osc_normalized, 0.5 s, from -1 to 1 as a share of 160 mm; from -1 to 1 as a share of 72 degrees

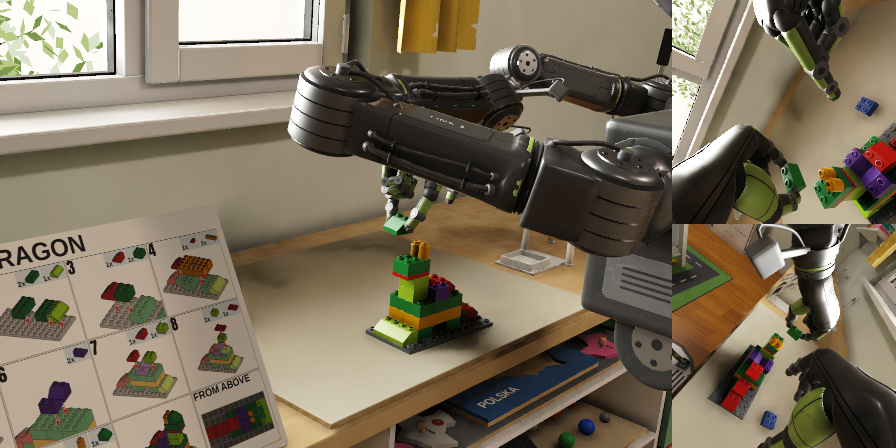R 419 -62 213, -1 0 -100, 4 100 0, 62, tips 15 -6 124, 15 99 126, 6 44 74, -10 40 66, -21 39 60. L 416 110 197, 8 33 -94, -99 15 -3, 16, tips 14 -25 124, 15 -66 125, 7 -45 63, -10 -43 56, -22 -42 51. Base. Camera -398 1085 558, 67 -69 -28, -70 -71 6

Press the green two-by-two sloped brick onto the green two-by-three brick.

[0.000, 0.000, 0.000, 0.000, 0.000, 0.000, -0.28, 0.000, 0.000, 0.000, 0.000, 0.000, 0.000, 0.000, 0.000, 0.000, 0.000, 0.000, 0.000, 0.000, 0.000, 0.000, -0.132, -0.049, -0.043, 0.002, -0.003, 0.059, 0.99, 0.007, -0.001, 0.000, 0.000, 0.000, 0.000, 0.000, 0.000, 0.000, 0.000, 0.000, 0.000, 0.000, 0.000, 0.000, 0.000, 0.000, 0.000]
